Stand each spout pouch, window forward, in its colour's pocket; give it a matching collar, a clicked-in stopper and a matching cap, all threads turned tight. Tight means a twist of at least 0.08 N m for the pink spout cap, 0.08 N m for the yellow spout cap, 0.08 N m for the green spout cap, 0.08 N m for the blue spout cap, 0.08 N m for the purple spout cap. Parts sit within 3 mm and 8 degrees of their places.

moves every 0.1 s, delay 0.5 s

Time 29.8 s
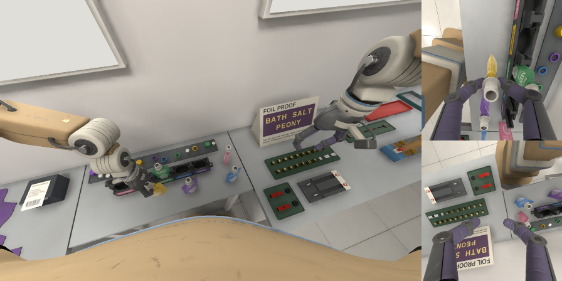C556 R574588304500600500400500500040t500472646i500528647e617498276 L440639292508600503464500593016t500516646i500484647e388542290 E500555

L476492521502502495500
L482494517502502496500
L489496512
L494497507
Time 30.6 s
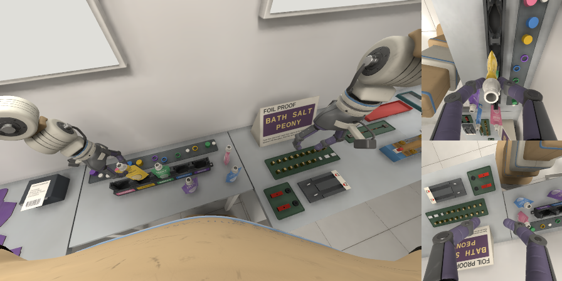C556 R575588305500600500400500500040t500472646i500528647e617498276 L419628306525597507471500596015t500516646i500484647e368537265 E500555

hold
L501498499500500499500
L501498500500501499500
L501499501499502498500
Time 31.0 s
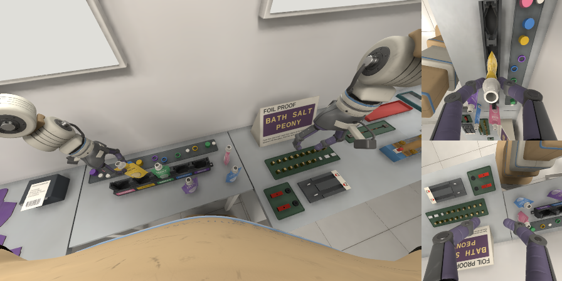C556 R575588305500600500400500500040t500472646i500528647e617498276 L418628306524597507471500596015t500516646i500484647e368537265 E500555

L501502501499502498500
L500507500
L498511498
L496515497
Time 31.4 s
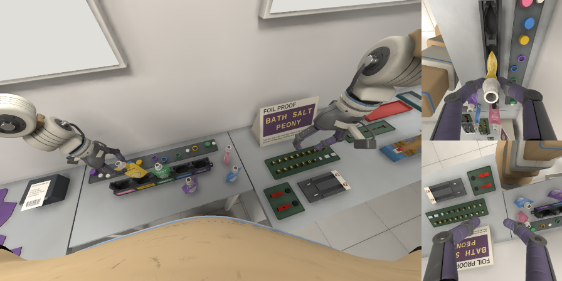C556 R575588305500600500400500500040t500472646i500528647e617498276 L418628307525597507471500596015t500516646i500484647e368537265 E500555

L498516498500500503500e505503510
L504518500498500507500
L510519502497500512500
L513522502496500514500
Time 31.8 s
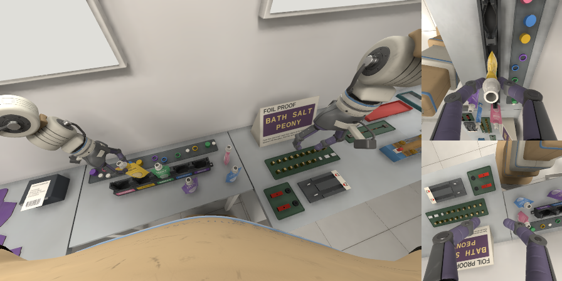C556 R575588305500600500400500500040t500472646i500528647e617498276 L418630307527596506473502596015t500516646i500484647e368538266 E500555

L513522502496500514500
L510521501497500511500
L506518500498500507500
L501513499
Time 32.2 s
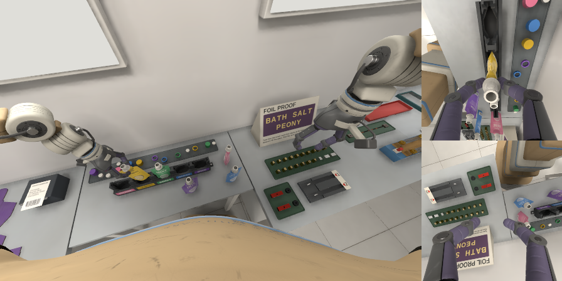C556 R575587305500600500400500500040t500472646i500528647e617498276 L418638307521598504473502596015t500516646i500484647e371539270 E500555

L500507499
L500503498
L500500499
hold
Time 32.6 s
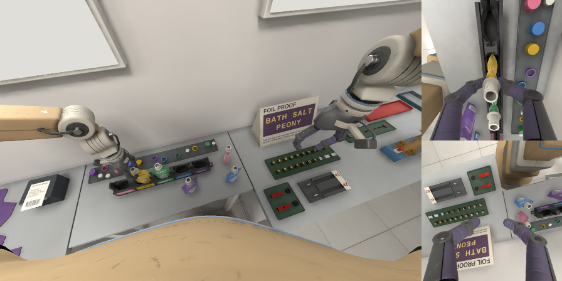C556 R575587304500600500400500500040t500472646i500528647e617498276 L422648308504600498473503596015t500516646i500484647e382543284 E500555

hold
hold
Lt500497499i500504498
Lt500501500i500501500
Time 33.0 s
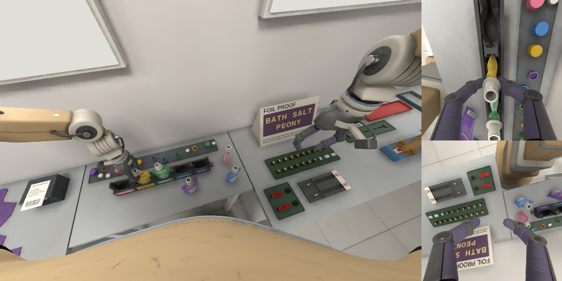C556 R575587304500600500400500500040t500472646i500528647e617498276 L422651308503600498473503596015t500516646i500484647e385546287 E500555

Lt500502500i500498500
Lt500504500i500496500
Lt500510500i500489500
L501497499t500512500i500488500
L501487499t500508500i500491500
L503475500i500496500
L513468504500497501500
Re499501502 L527467507500494501500e517482515
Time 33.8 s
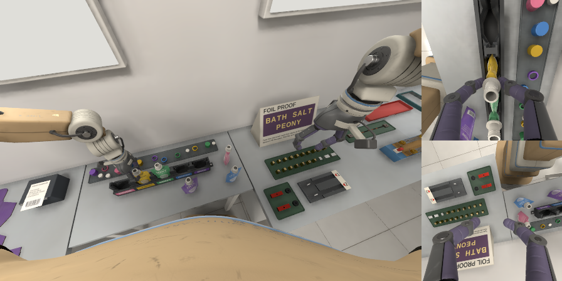C556 R575587304500600500400500500040t500472646i500528647e617498276 L422651308503600498473503596019t500518646i500482647e385546287 E500555

L544473503500492501500e530486524
Re499501502 L555482495500491501500e538493526
L560490489500490500500e543499526
L560493486500489500500
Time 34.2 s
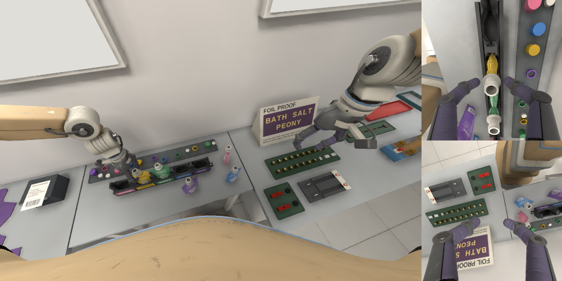C556 R575587304500600500400500500040t500472646i500528647e617498276 L423645308503600498472502596040t500529646i500472647e385542287 E500555

L560496484500489500500
L560498482501490500500
L555500483501490500500
L548502485500491500500
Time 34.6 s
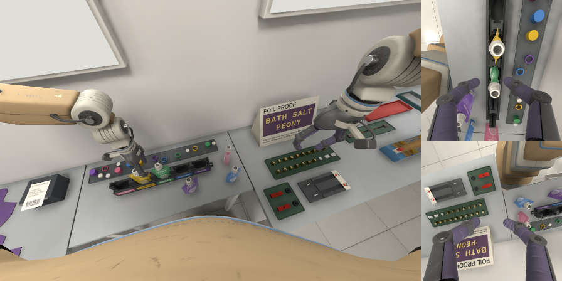C556 R575588305500600500400500500040t500472646i500528647e617498276 L438636310502600499463502593040t500529646i500472647e394538294 E500555

L537505488500493500500
L525507491500495500500
L512504495
hold
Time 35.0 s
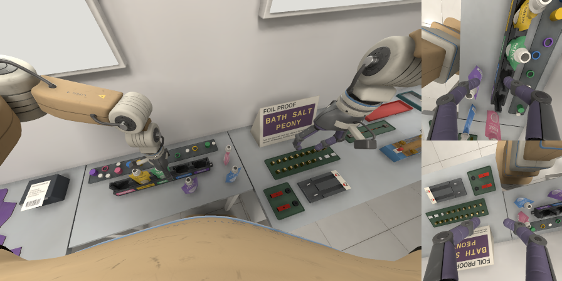C556 R574588304500600500400500500040t500472646i500528647e617498276 L465635303501600500448500586040t500529646i500472647e420541304 E500555

hold
hold
hold
hold
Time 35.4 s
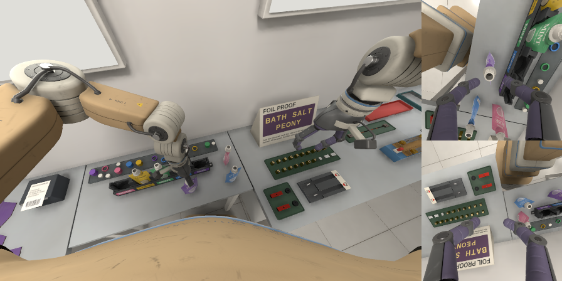C556 R574588304500600500400500500040t500472646i500528647e616498276 L479637299500600500441500580040t500529646i500472647e432545305 E500555

L498504499500499500500
L498510499500498500500
L498517500500498500500
L498520500
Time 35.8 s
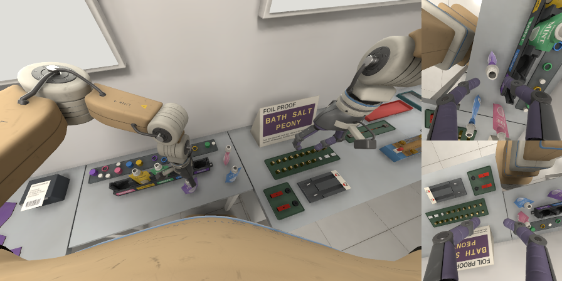C556 R574588304500600500400500500040t500472646i500528647e617498276 L480637299501600500440500580040t500529646i500472647e432545305 E500555

L498522499500499500500
L499521498
L498517499
L499512499
L499508499
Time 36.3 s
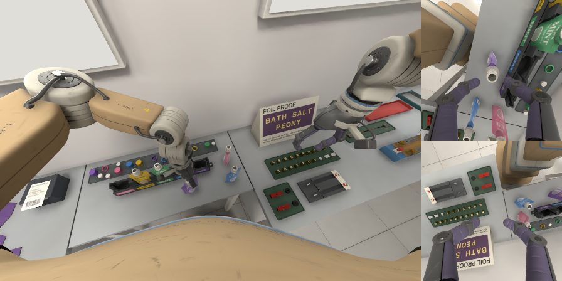C556 R574588304500600500400500500040t500472646i500528647e617498276 L479643299500600500439500579040t500529646i500472647e433549304 E500555

L499503499
L499500499
hold
hold
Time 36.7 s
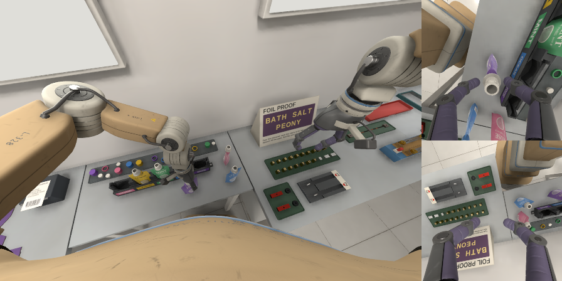C556 R574588304500600500400500500040t500472646i500528647e617498276 L479651299500600500438500579040t500529646i500472647e433555303 E500555

hold
Lt500496500i500505500
hold
Lt500496500i500505500
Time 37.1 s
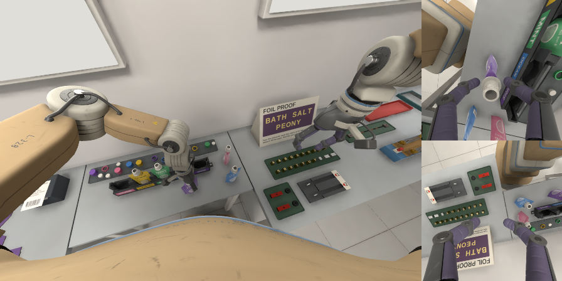C556 R574588304500600500400500500040t500472646i500528647e617498276 L479653299500600500438500579040t500529646i500472647e433555303 E500555

Lt500496500i500505500
Lt500496500i500505500
Lt500496500i500505500
Lt500496500i500505500
Lt500496500i500505500
Lt500496500i500505500
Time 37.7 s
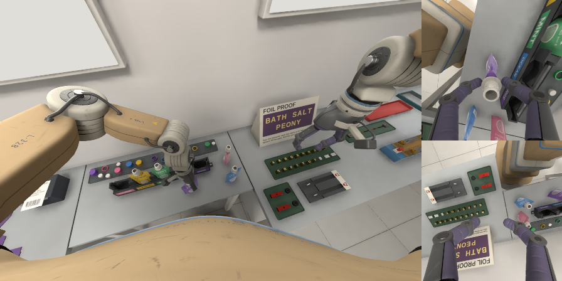C556 R574588304500600500400500500040t500472646i500528647e617498276 L479653299500600500438500579030t500524646i500477647e433555303 E500555

Lt500500501i500501499
Lt500497499i500506498
Lt500495498i500508497
hold
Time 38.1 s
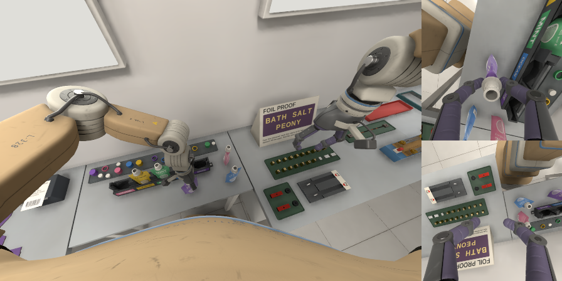C556 R574588304500600500400500500040t500472646i500528647e617498276 L479653299500600500438500579021t500520646i500482647e433555303 E500555

L499496499t500494498i500509497
L499493501501501500500e501492502
L498485504501502499500
L498478507502504498500
L499469513503507496500
L502463518504509494500
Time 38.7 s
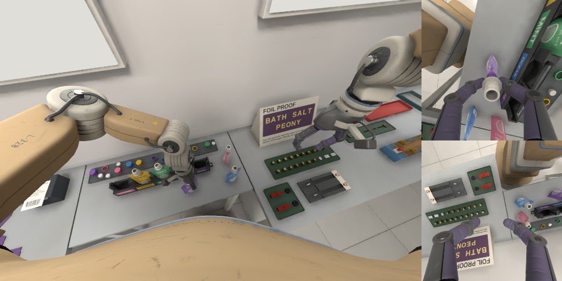C556 R574588304500600500400500500040t500472646i500528647e617498276 L479653299500600500438500579018t500518646i500484646e433555303 E500555

L505461525504512493500
L507466529504513492500
L509473533504513491500
L509480535504513491500
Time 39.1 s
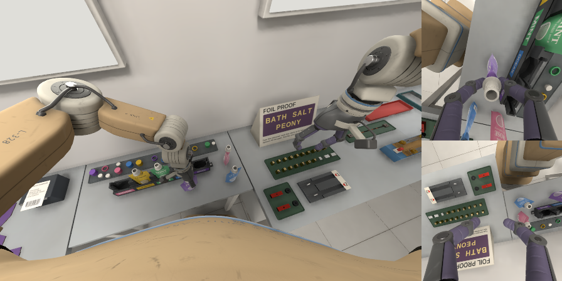C556 R574588304500600500400500500040t500472646i500528647e617498276 L479648301502600501440500580016t500517646i500484646e432551304 E500555

L507487531503511493500
L505492526503508494500
L502496516502505496500
L500498508501503498500
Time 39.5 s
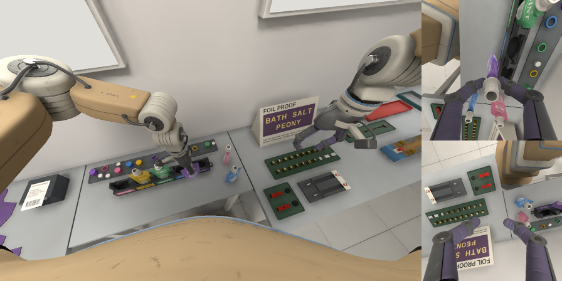C556 R574588304500600500400500500040t500472646i500528647e617498276 L482632313513599506456500590016t500517646i500485646e423539305 E500555

L499499503
hold
hold
hold
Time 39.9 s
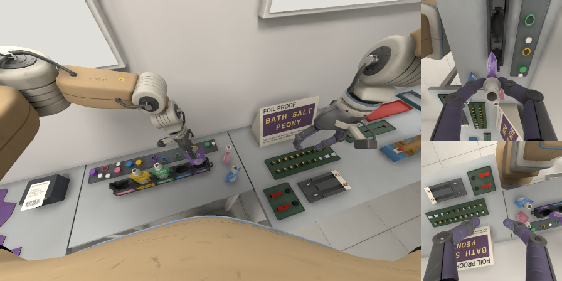C556 R574588304500600500400500500040t500472646i500528647e617498276 L485628325524597508469500595016t500517646i500485646e421538304 E500555

L498504499500501499500
L497511499499501498500
L495515499499501498500
L495517498e501507500
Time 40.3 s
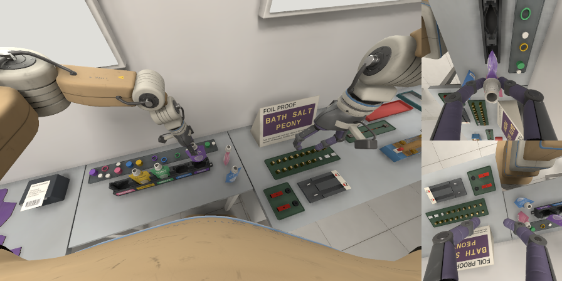C556 R574587304500600500400500500040t500472646i500528647e617498276 L485628327525597507471500596016t500517646i500485646e421538304 E500555

L500517499499500504500e517505502
L506519500497500510500e537509503
L511521502496500514500e555511502
L513522502496500515500
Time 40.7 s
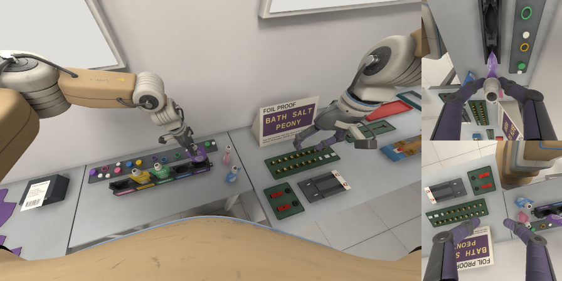C556 R574588304500600500400500500040t500472646i500528647e617498276 L485630327526596507472501596016t500517646i500485646e420540304 E500555

L510521501497500512500
L505520500498500509500
L501516500
L500510499
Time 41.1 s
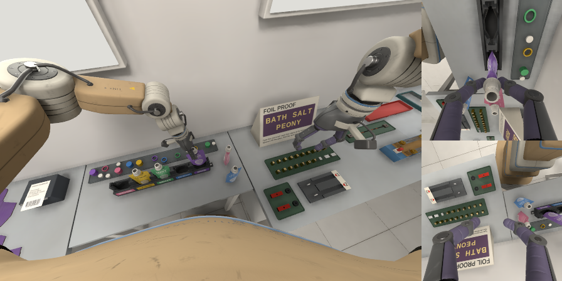C556 R575587304500600500400500500040t500472646i500528647e617498276 L486639327518598503472503596016t500517646i500485646e433545305 E500555

L499505499
L499501499
L499500498
hold
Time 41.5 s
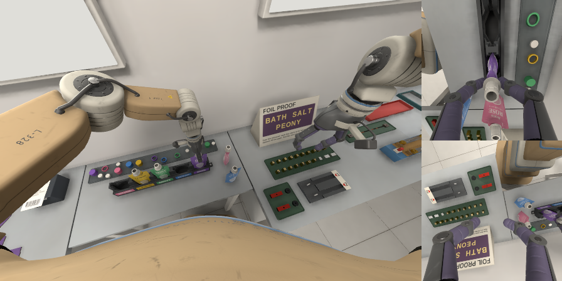C556 R574588304500600500400500500040t500472646i500528647e616498276 L488648328503600498472503596016t500517646i500485646e447549303 E500555

Li500506498
hold
L499498499
hold
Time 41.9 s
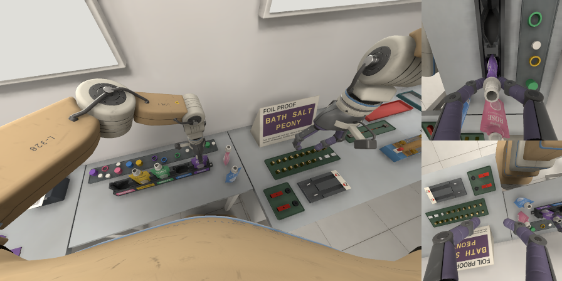C556 R574588304500600500400500500040t500472646i500528647e616498276 L489651329502600498472502596015t500517646i500485646e450551302 E500555

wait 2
L498499498i500505499
L498500498500499500500t500498499i500502499
Lt500501500i500499500
L499500498500500500500t500503500i500497500
Lt500505500i500495500
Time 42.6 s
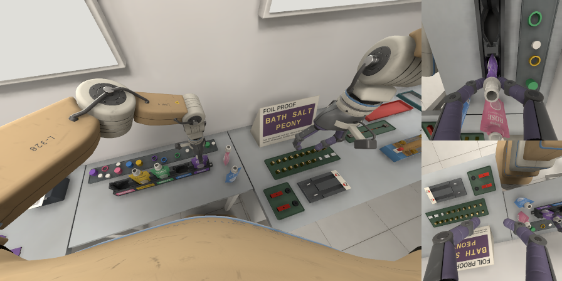C556 R574588304500600500400500500040t500472646i500528647e616498276 L489651329502600498472502596015t500517645i500485646e450551302 E500555

L499496498t500512500i500488500
L498485498t500509500i500490500
L496472498
L484460495
L470454491
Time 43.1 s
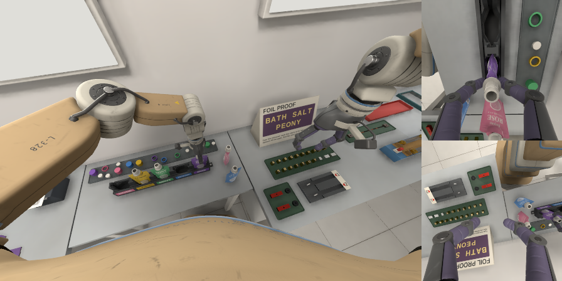C556 R574588304500600500400500500040t500472646i500528647e616498276 L489651329502600498471502596018t500518646i500483646e450552302 E500555

L459452488500499501500
L453452486500499501500
L451453485500499501500e451460494
L451453483e453457488
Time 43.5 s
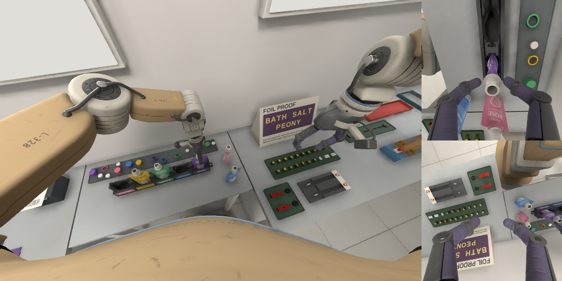C556 R574588304500600500400500500040t500472646i500528647e616498276 L488644328502600499471502596039t500529646i500473646e444545304 E500555

L451454482499499501500e453457482
L451454481e456461477
L450454479499499501500e455463471
L451455478e458465466
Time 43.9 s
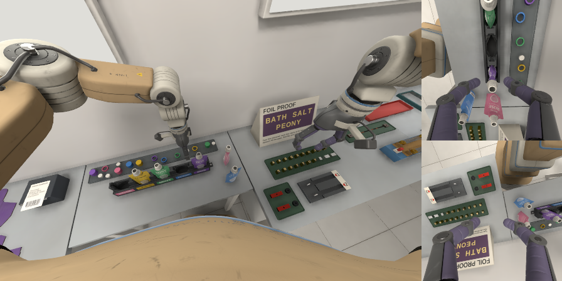C556 R574588304500600500400500500040t500472646i500528647e617498276 L474627324502600500470501596039t500529646i500472646e428535305 E500555

L456459477499499501500e464469464
L464464477e470476466
L474473477499499501500e479482472
L486483480e489485480
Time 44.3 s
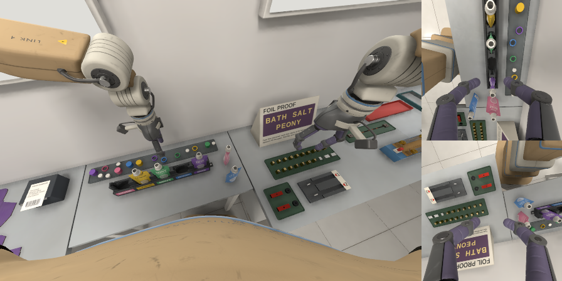C556 R574588304500600500400500500040t500472646i500528647e617498276 L452606317501600501469500595040t500529646i500472646e404514295 E500555

L494491487e497490490
hold
hold
hold
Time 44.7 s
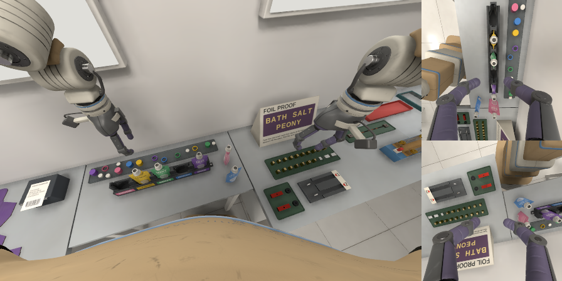C556 R575587304500600500400500500040t500472646i500528647e617498276 L438592309501600501468499595040t500529646i500472646e393505283 E500555

L500499498 B500501501
B500505507
B500515519
B500526534
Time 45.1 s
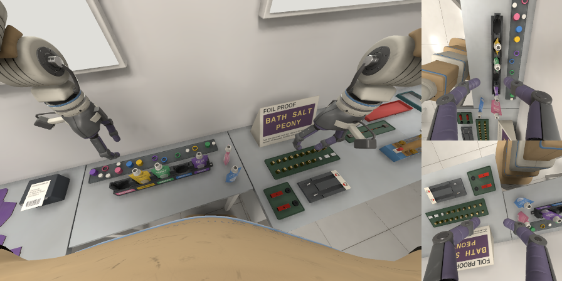C556 R575588305500600500400500500040t500472646i500528647e617498276 L434588304500600500468500595040t500529646i500472646e389501278 E500555

B499537548
B498545559
B498552567
B497556574
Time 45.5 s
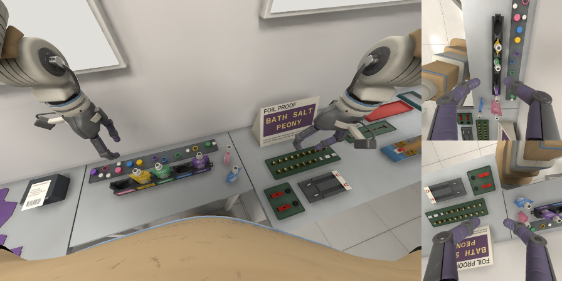C556 R574588305500600500400500500040t500472646i500528647e616498276 L434588304500600500468500595040t500529646i500472646e389501277 E500555

B497559578
B497560578
B497558575
B497555572
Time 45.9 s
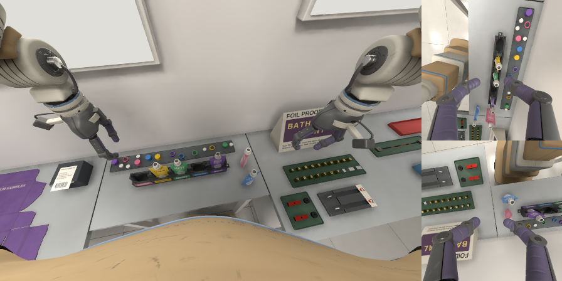C556 R573588304500600500400500500040t500472646i500528647e615498276 L433588304500600500468500595040t500529646i500472646e387501277 E500555

B498549564
B499540552
B499531541
B499519526
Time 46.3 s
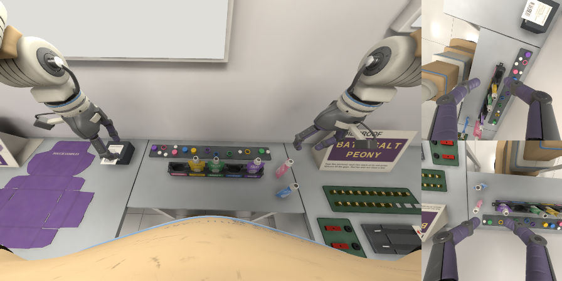C556 R575588304500600500400500500040t500472646i500528647e613498279 L434588304500600500468500595040t500529646i500472646e385501274 E500555

hold
hold
hold
hold
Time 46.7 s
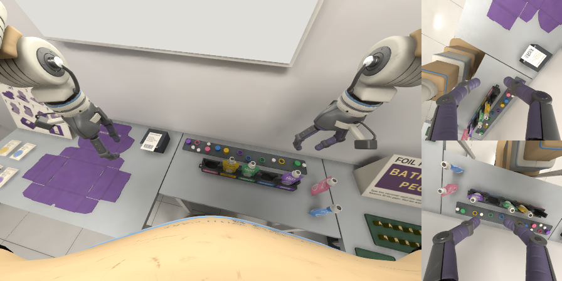C556 R575587304501600500400501500040t500472646i500528647e619498276 L434588304501600500468500595040t500529646i500472646e391501277 E500555

hold
hold
hold
hold
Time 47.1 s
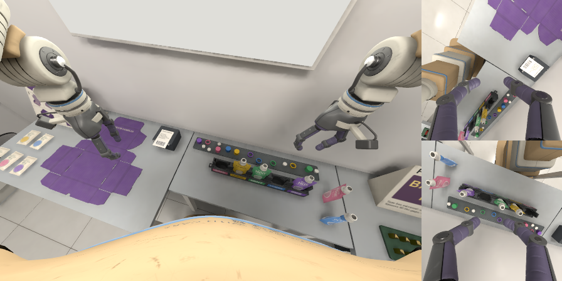C556 R575588305500600500400500500040t500472646i500528647e618498276 L434588304500600500468500595040t500529646i500472646e390500278 E500555

hold
R500501499e503512505 L501501499e498511505
R499508499e509535512 L500508499e493533511
R499516499e511553516 L500516499e492548514
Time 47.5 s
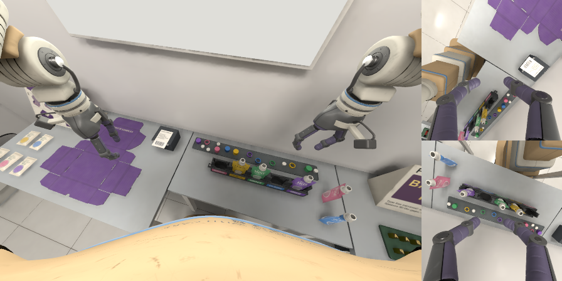C556 R575588305500600500400500500040t500472646i500528647e617498276 L434588304500600500468500595040t500529646i500472646e389501277 E500555

R501520499e507549512 L499520499e496543510
R501517499e502531506 L500517499e499527504
R500510498e499515502 L500510498e501513502
hold
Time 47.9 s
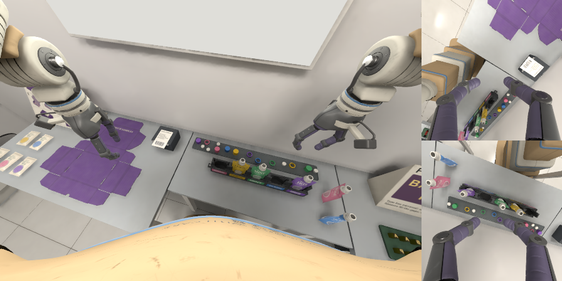C556 R574588305500600500400500500040t500472646i500528647e617499277 L434588304500600500468500595040t500529646i500472646e389502278 E500555

hold
hold
hold
R502500499
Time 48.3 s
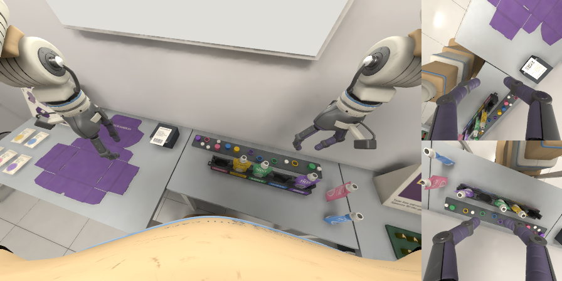C556 R575588304500600500400500500040t500472646i500528647e621510280 L434588304500600500468500595040t500529646i500472646e386510281 E500555

R509503503500503500500e503500497 L500499498
R519508506500506500500e507500493
R531516504500509500500e514502486
R541522499501511500500e520505479
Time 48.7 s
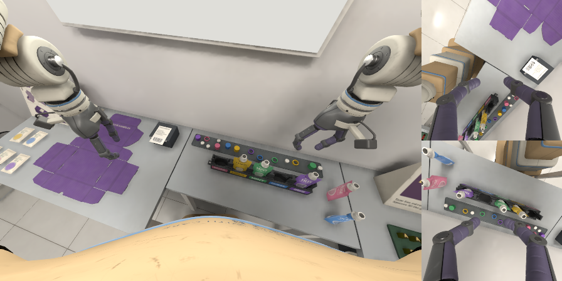C556 R574587305500600500400500500040t500472646i500528647e621510281 L434588304500600500468500595040t500529646i500472646e387510281 E500555

R546526494501513500500e525513475
R549528490501514500500
R549528488500514500500
R549528487500514499500
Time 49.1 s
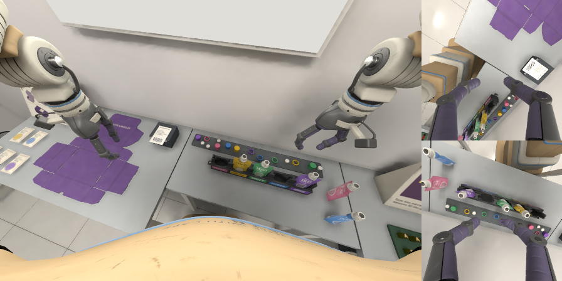C556 R578589306500600500400500504040t500472646i500528647e623510279 L434588304500600500468500595040t500529646i500472646e387510281 E500555

R549529486500514499500
R550530485501514499500
R551531484501515499500
R551530483500515499500
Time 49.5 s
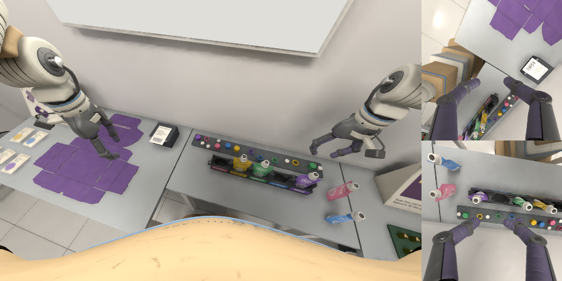C556 R596600305499600500402499521040t500472646i500528647e633515269 L434588304500600500468500595040t500529646i500472646e386510281 E500555

R546527484500513499500
R541524486500512499500
R532518489501510498500
R524513492501507498500
